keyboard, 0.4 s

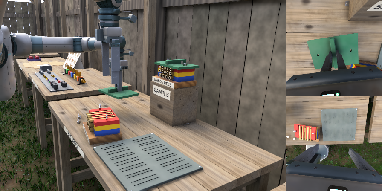R -112 174 845, 0 100 0, 35 0 -94, 128. L -136 351 1361, 1 100 0, 64 0 -77, 17. Base. Camera 495, 1 28 96, 100 -2 0

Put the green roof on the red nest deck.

L> d17 r4 s101 e8 x8
